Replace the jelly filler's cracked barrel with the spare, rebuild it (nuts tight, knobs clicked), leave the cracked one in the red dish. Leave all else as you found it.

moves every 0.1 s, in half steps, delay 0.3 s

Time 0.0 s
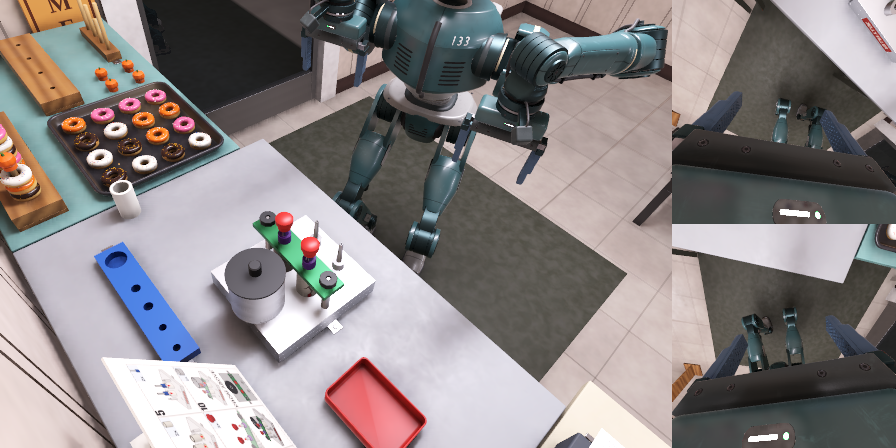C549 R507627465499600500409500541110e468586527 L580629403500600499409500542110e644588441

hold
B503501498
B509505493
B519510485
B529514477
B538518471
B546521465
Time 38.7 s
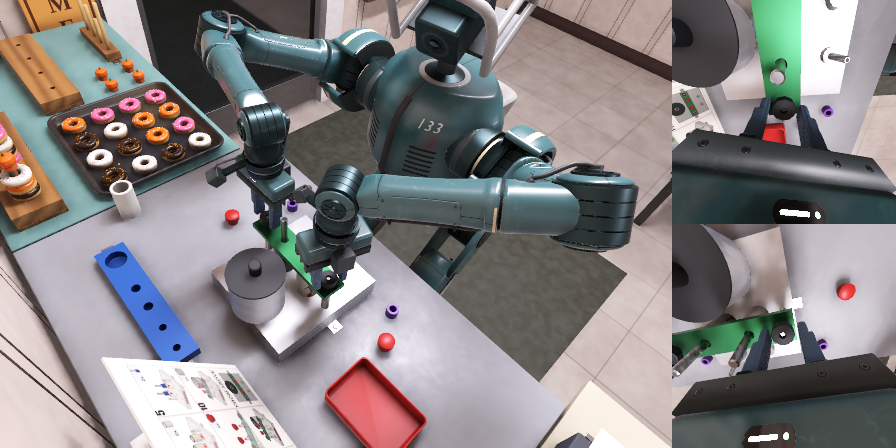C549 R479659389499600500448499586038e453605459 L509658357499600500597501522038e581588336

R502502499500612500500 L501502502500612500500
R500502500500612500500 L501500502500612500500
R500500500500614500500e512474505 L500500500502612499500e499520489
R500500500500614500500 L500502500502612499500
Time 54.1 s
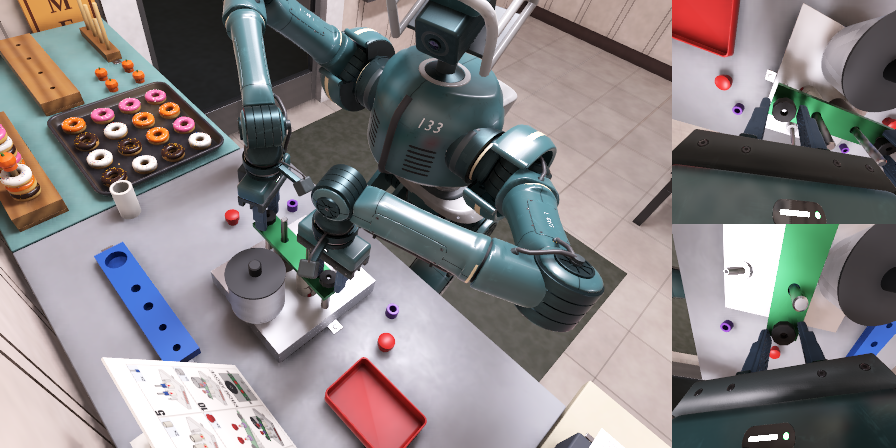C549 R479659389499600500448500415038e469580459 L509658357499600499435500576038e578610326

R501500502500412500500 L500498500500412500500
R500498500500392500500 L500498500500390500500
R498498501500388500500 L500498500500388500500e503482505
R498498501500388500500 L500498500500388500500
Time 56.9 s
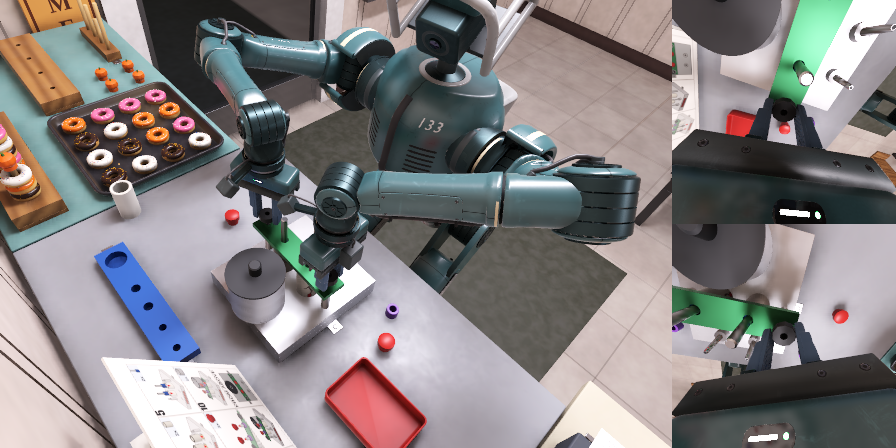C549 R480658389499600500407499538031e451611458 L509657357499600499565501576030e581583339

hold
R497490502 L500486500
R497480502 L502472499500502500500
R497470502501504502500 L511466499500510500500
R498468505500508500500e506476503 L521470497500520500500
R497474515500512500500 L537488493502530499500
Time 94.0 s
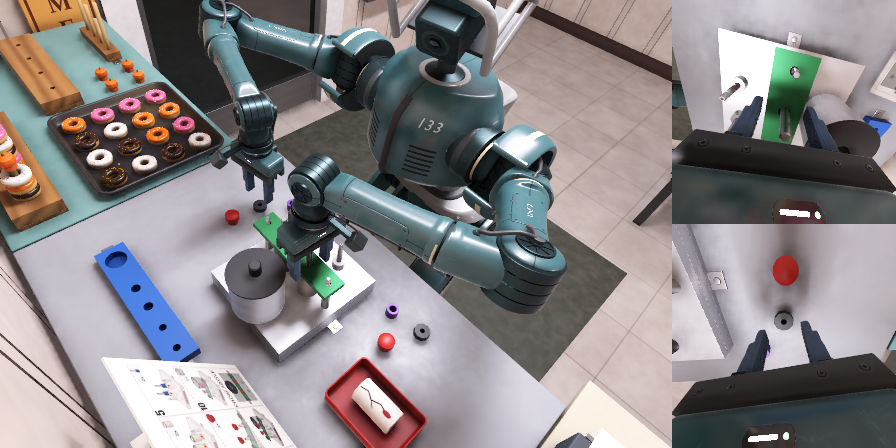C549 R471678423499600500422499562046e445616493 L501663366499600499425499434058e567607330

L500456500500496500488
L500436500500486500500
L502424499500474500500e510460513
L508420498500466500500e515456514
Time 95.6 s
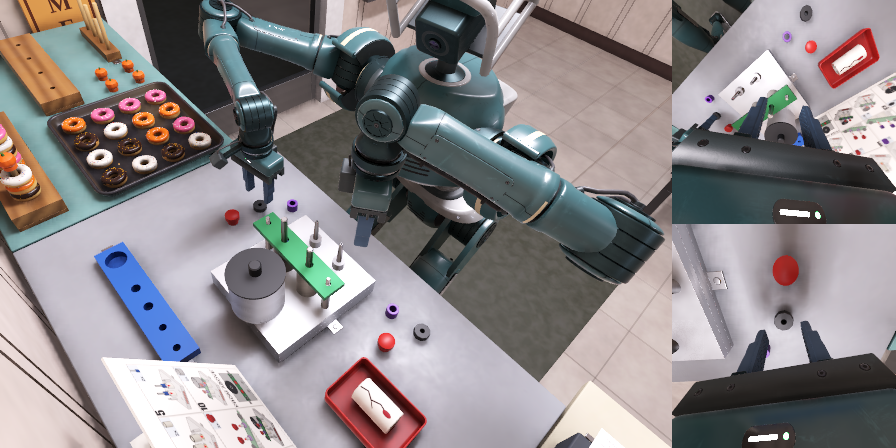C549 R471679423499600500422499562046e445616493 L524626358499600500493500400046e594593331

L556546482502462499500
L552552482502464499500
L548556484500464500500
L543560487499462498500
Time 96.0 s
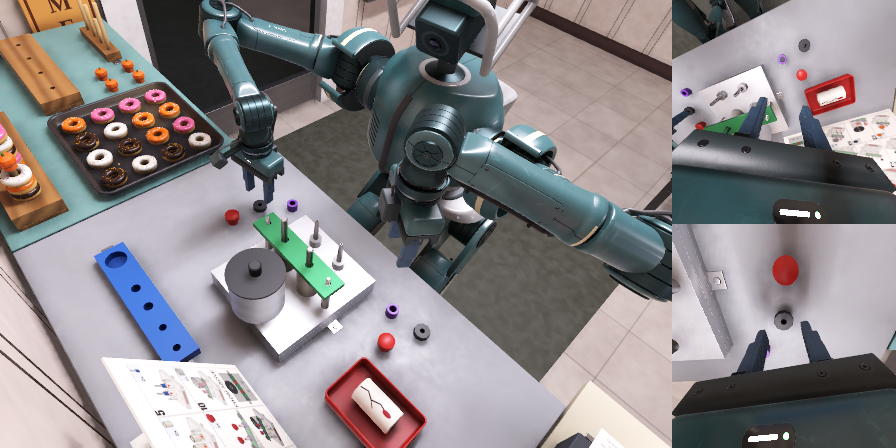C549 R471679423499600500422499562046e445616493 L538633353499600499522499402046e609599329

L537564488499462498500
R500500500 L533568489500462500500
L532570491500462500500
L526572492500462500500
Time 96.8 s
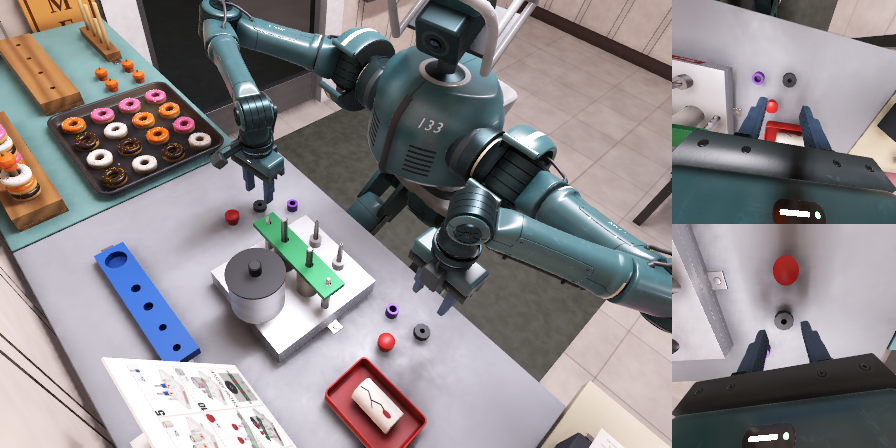C549 R471678423499600500422499562046e445616493 L554661348499600499571500430046e627618329

L503544498500478500500
L502524499500488500500
hold
hold
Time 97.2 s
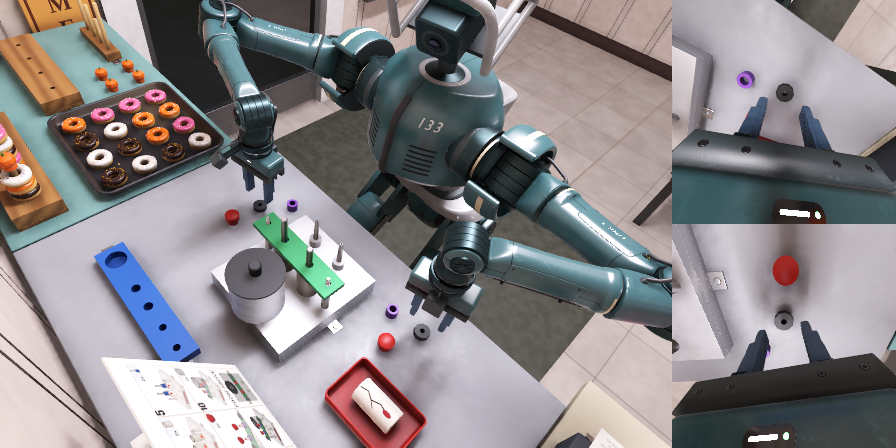C549 R471678423499600500422499562046e445616493 L556675347499600500586501449046e630622330

hold
hold
R500512500 L499512503
R500526500 L499526503
R500540500 L501540502
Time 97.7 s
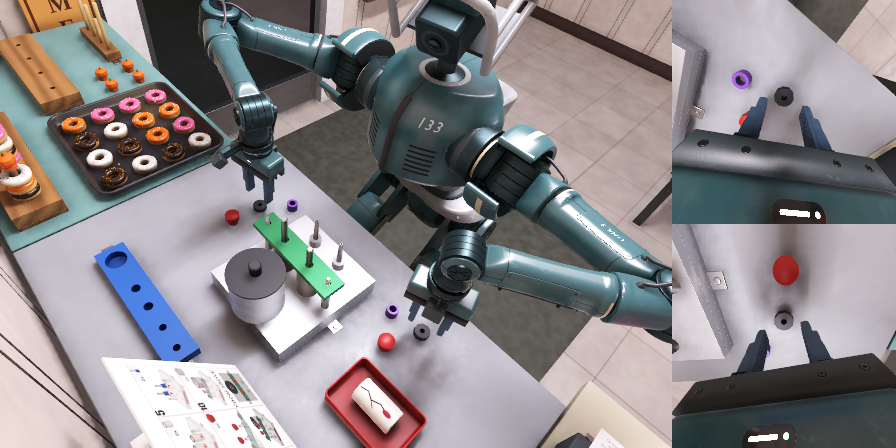C549 R471678423499600500422499562046e445616493 L556677347499600500588501452046e630623330

R500546500 L503546501
R500538500 L503538501
R500524500 L500524500
R500512500 L500512500
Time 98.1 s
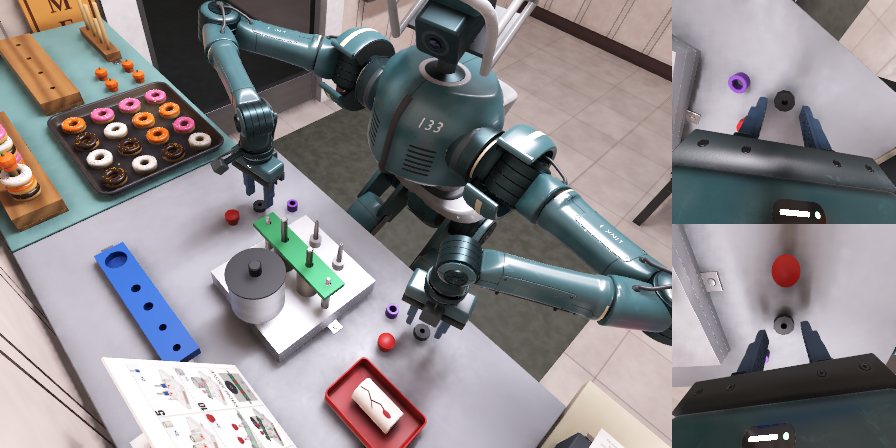C549 R471685423499600500422499562046e444619492 L556684347499600500588501452046e630624329

hold
hold
R500498500500500500460 L500498500500500500460
R500498500500500500460 L500498500500500500460
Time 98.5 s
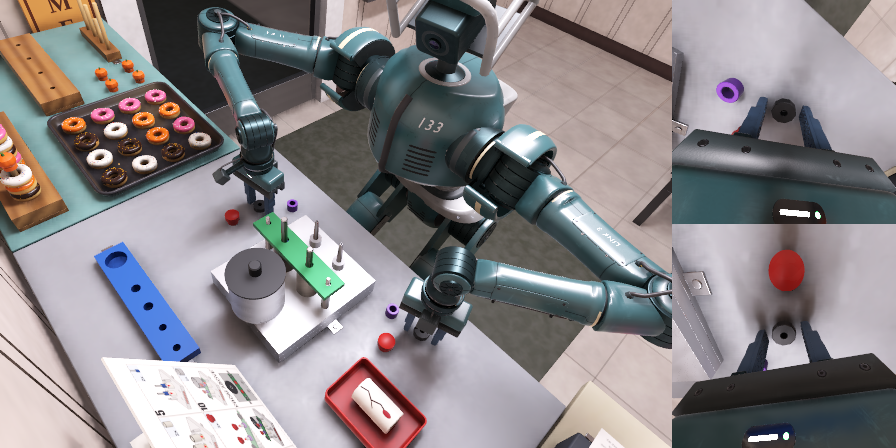C549 R471690423499600500422499562046e444621492 L556688347499600500588501452046e629625329

R500500500500500500460 L500500500500500500460
R500500500500500500464 L500500500500500500467
hold
hold
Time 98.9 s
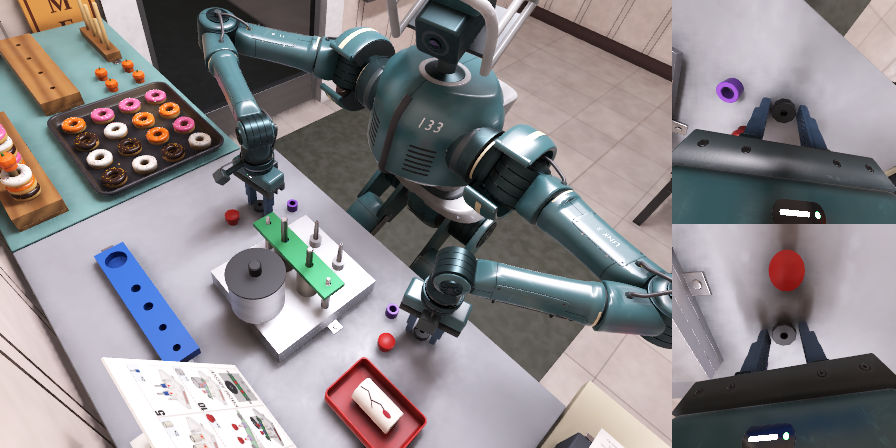C549 R471689423499600500422499562032e444621492 L556688347499600500588501452031e629625329

L500498500500498500500
R500494500 L498484501500494500500
R500484500 L496468500500490500500
R501472497500498500500 L485456502500480500500
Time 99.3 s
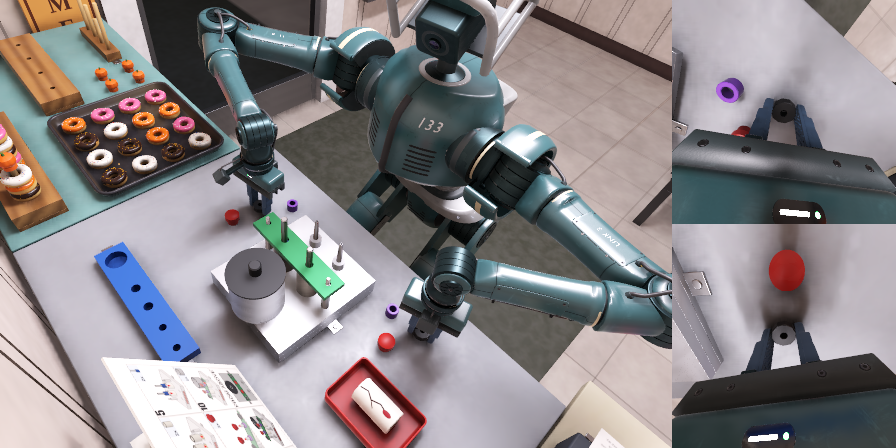C549 R471689423499600500422499562030e444621492 L556688347499600500588501453030e629625329

R502462495500496500500 L476450502499470498500e472466491
R503452489500494500500 L468452504499464498500
R504446482500492500500 L464454506500462500500
R506446474500490500500e505468476 L460458506500462500500
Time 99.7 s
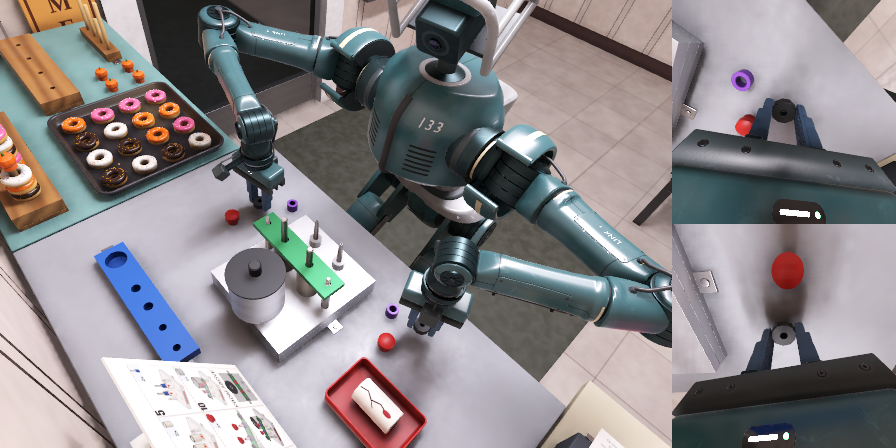C549 R471684423499600500421499561030e444619492 L553679348499600499594501466030e626621328

R508448470502490499500 L457460508500464500500
R511450466500490500500 L457462508500464500500
R511452462500490500500 L456462507500462500500
R510454460500492500500 L454464508500462500500
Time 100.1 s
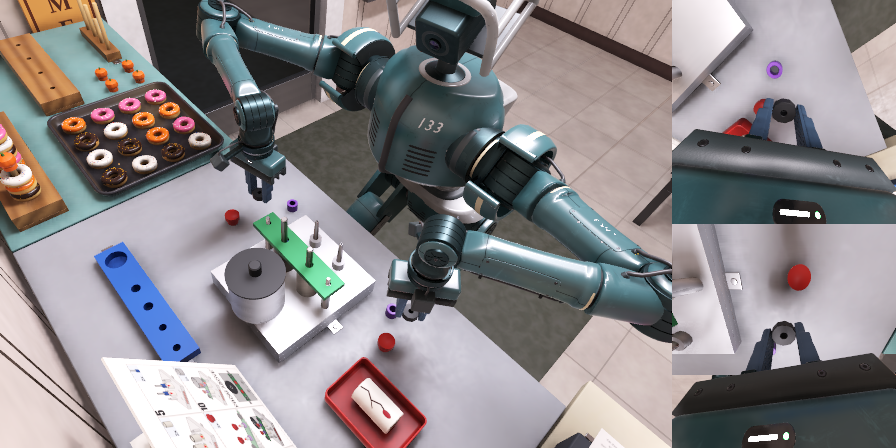C549 R472672417499600500417499556030e445613487 L545670350499600499600500493030e617613326

R511456459500492500500 L452464509500464500500
R510458457500490500500 L452466509500464500500e453462506
R511460455500490500500 L451466507498464501500
R512464452500492500500 L451468507498462501500
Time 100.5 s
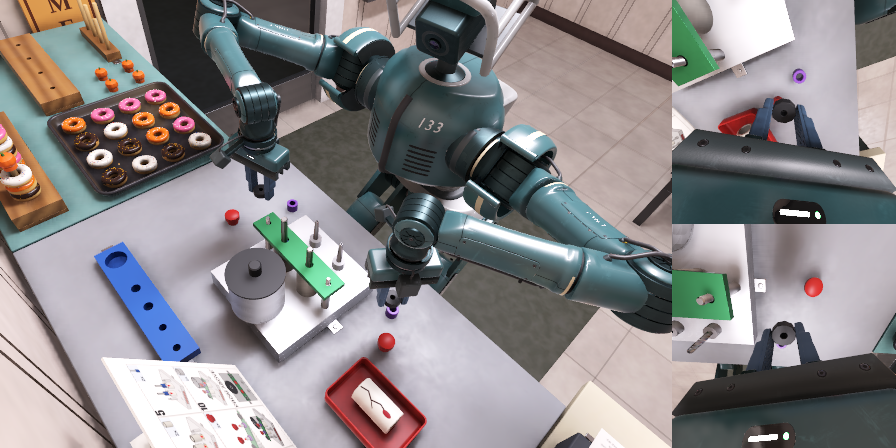C549 R475662409499600500413499550030e447608478 L535662352500600499598500521030e606606326

R514466451500492500500 L450470510500462500500
R514472451500490500500 L449472508500464500500
R512478452499492498500e519484460 L448474509501464502500
R510490460497494499500 L446478510501464502500
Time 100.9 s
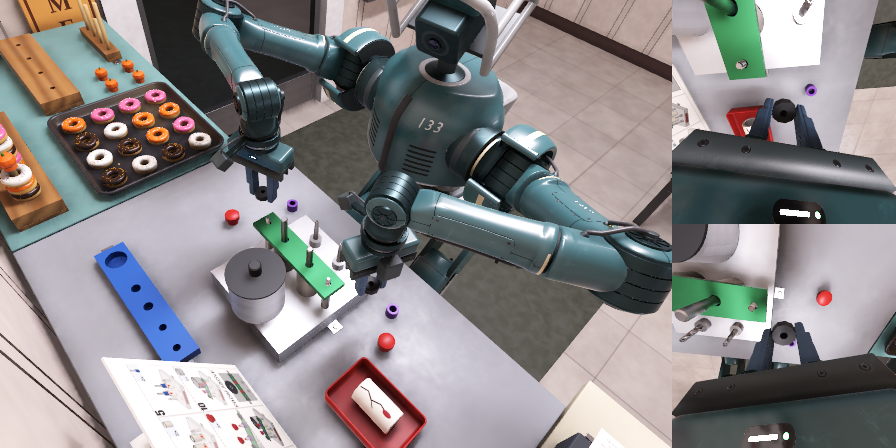C549 R477654399499600501410499544030e450604468 L524655354500600499588501547030e595598328

R507500471498494501500 L448484509498464501500
R505510484 L458498507498470501500
R501512493500498500500 L472510504500478500500
L488510502500488500500
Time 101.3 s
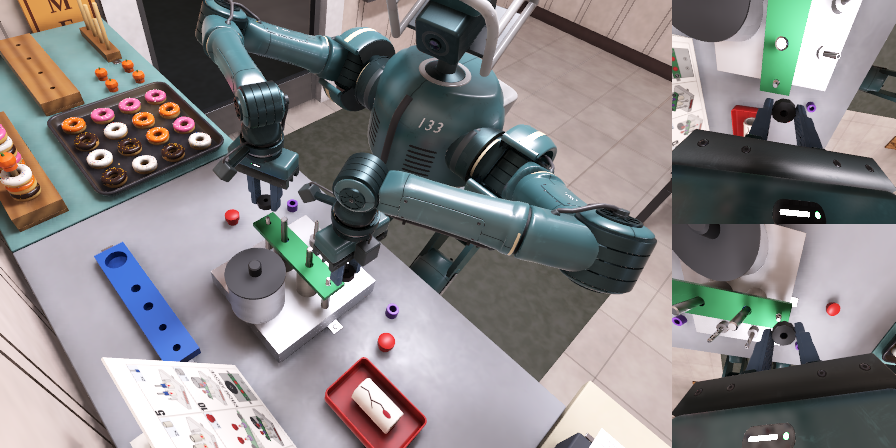C549 R479651390499600500408499539030e453602460 L513650356499600499572501569030e585593332

R500502500
hold
hold
R503508501 L500508500
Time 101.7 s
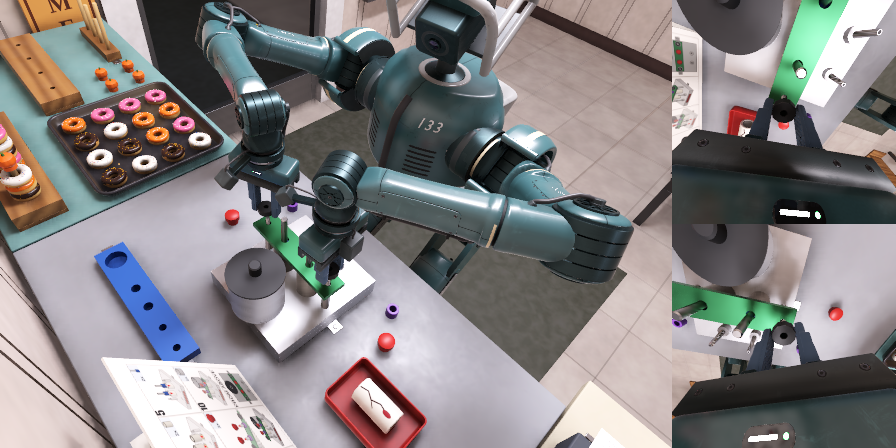C549 R479653389499600500408499538030e453603459 L509652357499600499564501576030e581593333

R504516500 L498516501
R503520501 L500518500
R500518500 L500516500
R500516500 L500516500
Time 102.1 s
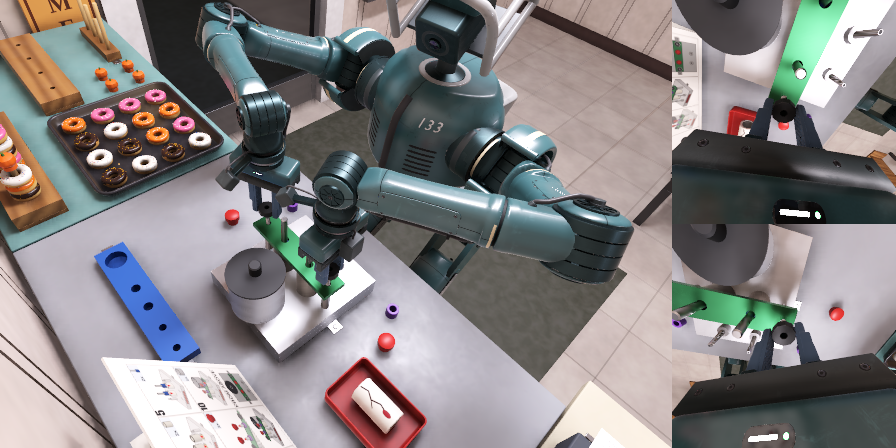C549 R480655389499600500408499538030e453604459 L509653357499600499565501576030e581593332

R500516500 L500516500
R500514500 L500514500
R500512500 L500512500
hold
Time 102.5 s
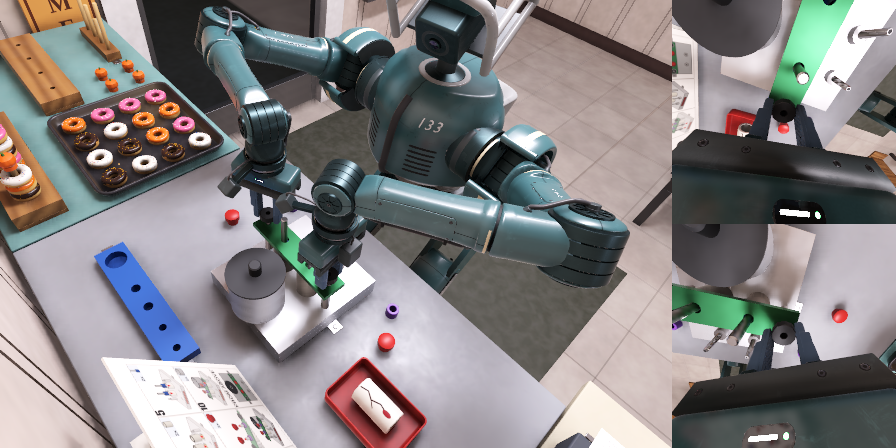C549 R480658389499600500408499538030e452605459 L509657357499600499565501576030e580595332

hold
R500506500500546500500 L501504502500546500500e501504497
R502506499500592500500 L501504502502594499500
R500506500500612500500 L501504502502612499500
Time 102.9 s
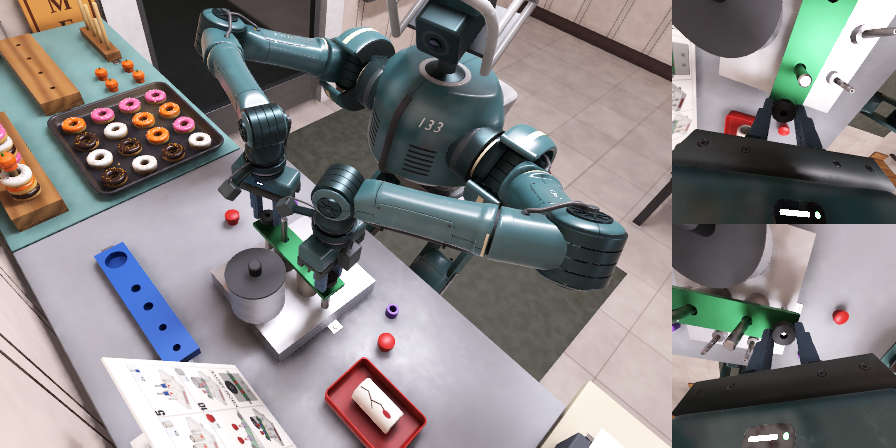C549 R480659389499600500408499538030e452606459 L509658357499600499565501576030e580595331

R500508500500614500500e507480505 L500504500500614500500
R500508500500614500500e509476504 L500504500502614499500
R500508500500614500500e509478504 L500504500502614499500
R501508502500614500500e509480504 L500504500500614500500
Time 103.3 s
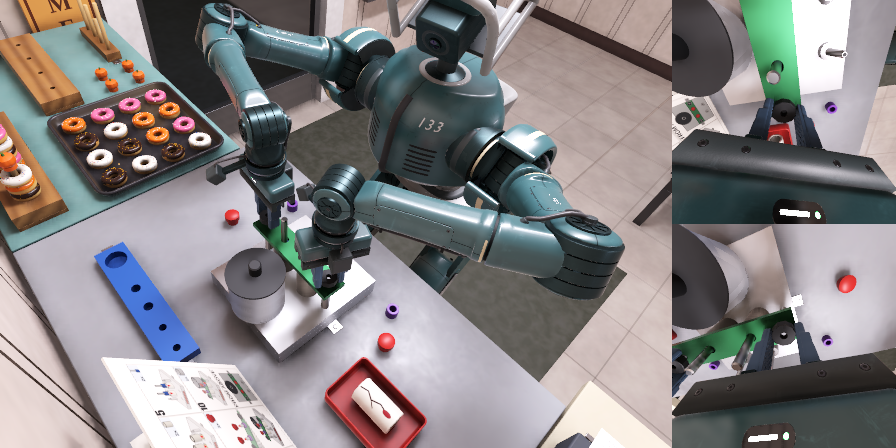C549 R480659389499600500458499591030e454602459 L509658357499600499599501513030e580599330

R501508502500614500500e509480504 L500504500499614498500e497516495
R501508502500614500500e511478503 L500504500499614498500
R501508502500614500500e513476502 L498504501499616498500
R501508502500614500500 L498504501499616498500
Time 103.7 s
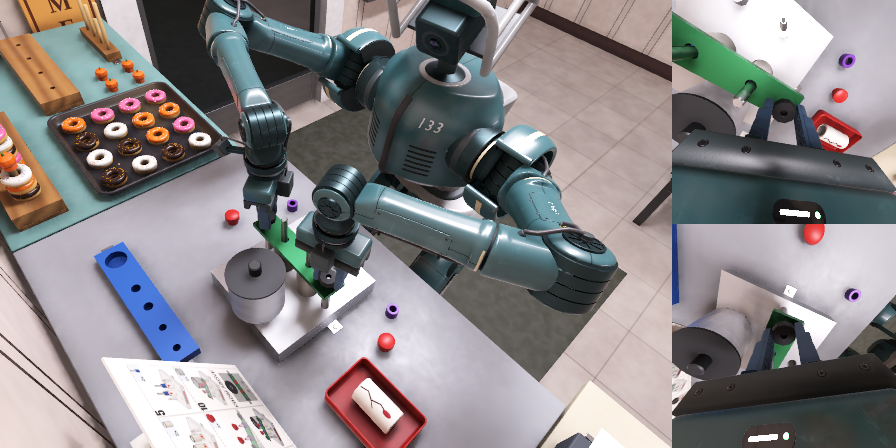C549 R480659389499600500539500592030e456597460 L509658357499600499576501435030e580603328

R502508503500614500500 L498504501499614498500
R502508503500614500500 L499504503499614498500e495514496
R504508503501614502500 L499504503499614498500
R504508503501614502500e523468496 L499504503499614498500
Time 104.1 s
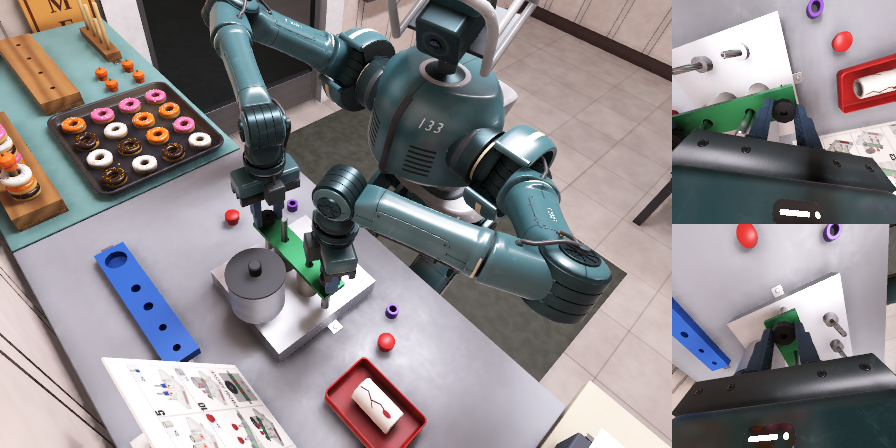C549 R480659389499600500594501533030e459592460 L509658357499600499503499400030e579607327

R504508503500614500500e526468497 L499504503500616500500
R504508503502612499500e528470496 L497504504502616499500
R504508503502612499500 L497504504502614499500
R505508502502614499500 L497504504502614499500e496512497
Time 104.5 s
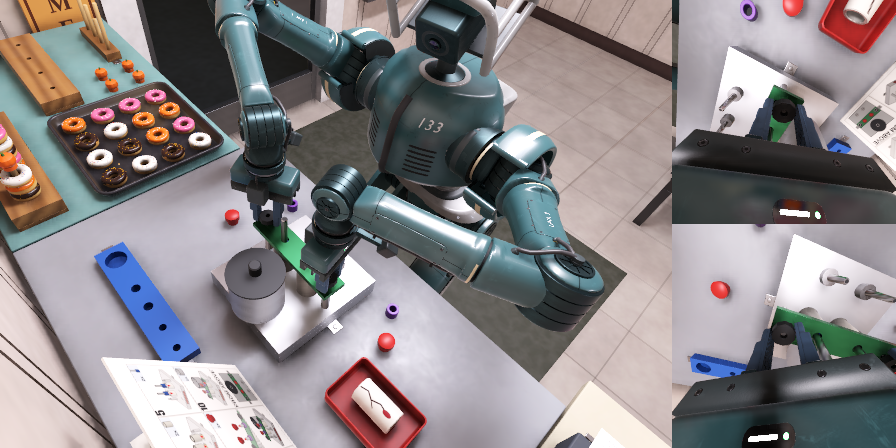C549 R479659389499600499588501452030e463586460 L509658356499600499428498431030e578610326

R505510502502614499500 L500504504502616499500
R505510502502614499500 L500504504502616499500
R505510502502614499500e526478492 L500504504502614499500
R505510502500614500500e515488494 L500504504501614497500
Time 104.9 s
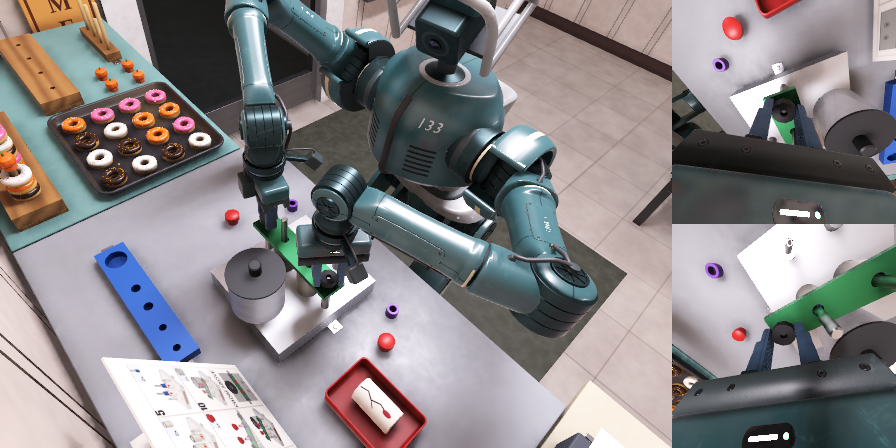C549 R479659389498600500524500403030e469579459 L509658356499600499400499507030e578613325

R507510501500614500500e509494495 L500504504501616497500
R507510501499614498500 L500504504501616497500
R506510499499606498500 L500504504501606497500e497506499
R506510499500566500500 L500504504501568497500
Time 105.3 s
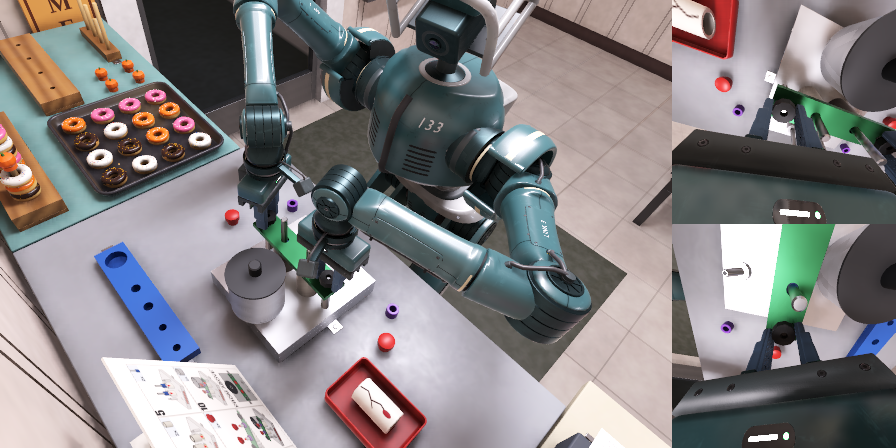C549 R479659389498600500444499417030e473576459 L509658356498600499438500579030e577616325

R506510499500526500500
L500504504499506498500
hold
R506510499499492498510 L500504504501494497510
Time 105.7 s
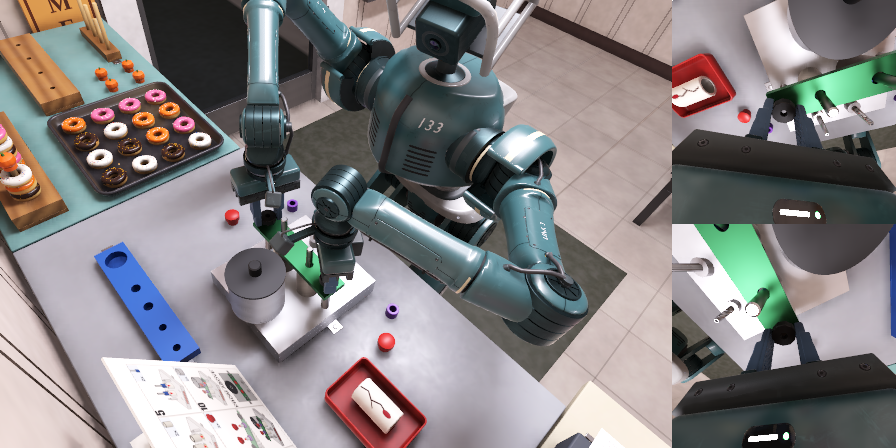C549 R479659389498600500411499455030e478573458 L509658356498600499484500599030e577617324

R506510499499452498508 L500504504499456498508
R504508500502410499500 L500504504500414500500
R498500501500392500500 L500500500500392500500
R500498500500390500500 L501500497500388500500
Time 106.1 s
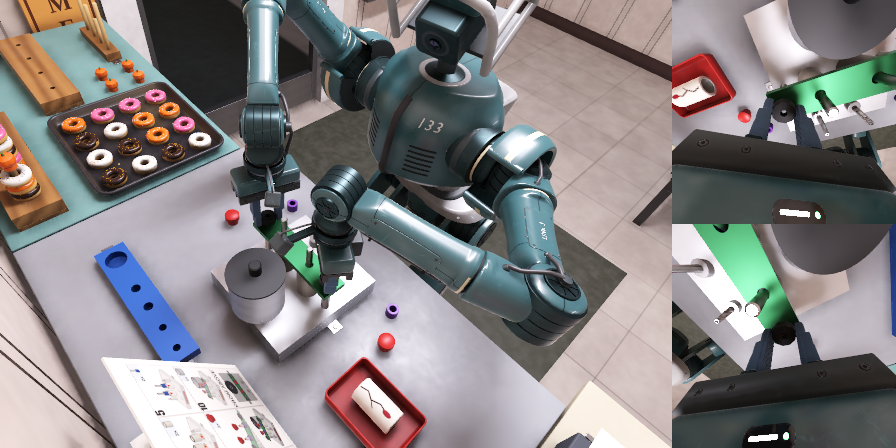C549 R480660389499600500418499443039e476574458 L509659357499600499471500596038e576617325

R500500500500388500500 L499500498500386500500e504484503
R499500498500388500500 L500498500500386500500
R500500500500388500500 L500500500500388500500
R500498500499388498500 L500500500498388501500
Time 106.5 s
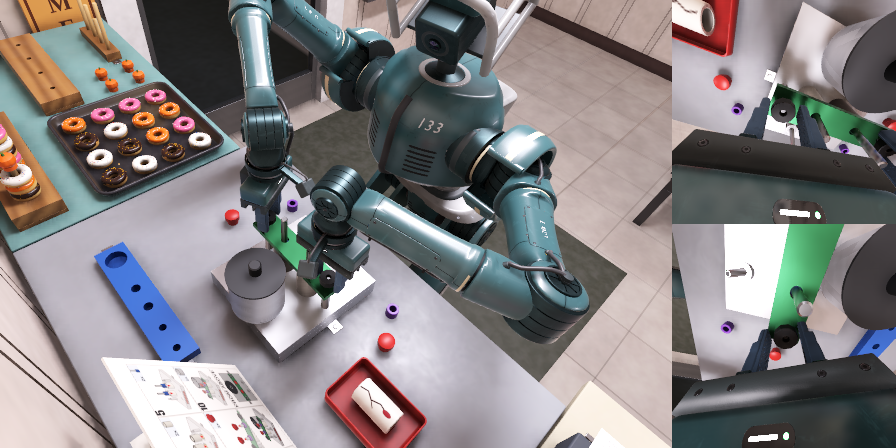C549 R480660389499600501485500401038e468581459 L509659357499600499411499545038e577615325

R500498500499388498500e477526504 L500500500498388501500e504484503
R498500501500388500500 L500500500500388500500
R500500500500388500500 L500500500500388500500
R500502500500388500500 L500500500500388500500e505484504
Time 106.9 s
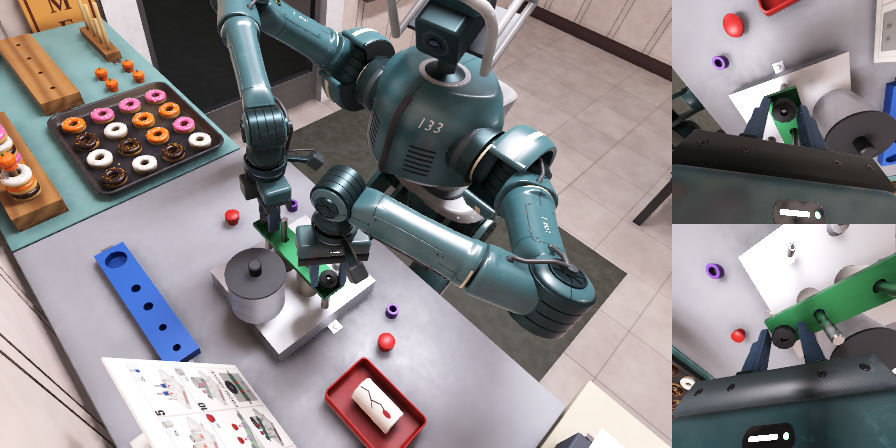C549 R480660389499600500563500422038e462588460 L509658357499600499407499464038e578612325

R500500500500388500500e486524499 L500500500500388500500
R500500500500388500500 L500500500498388501500
R499500498500388500500 L500500500498388501500
R498500501500388500500e487524501 L500500500500388500500
